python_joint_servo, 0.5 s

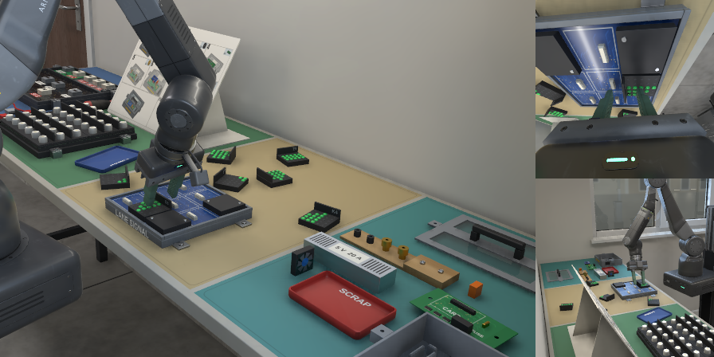R joints 20 38 110 46 42 41, 393 -56 867, 16 45 -88, -98 18 -9, 41. Torso joints 470. Base. Camera -304 -827 1327, 74 56 -38, 62 -79 5
arm.servo_j([0.349, 0.663, 1.925, 0.804, 0.727, 0.720])
arm.gripper.move(0.041)
torso.move(0.470)
base.move(0.000, 0.000, 0.000)

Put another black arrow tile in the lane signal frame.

arm.servo_j([0.275, 0.548, 1.873, 0.758, 0.770, 0.986])
arm.gripper.move(0.022)
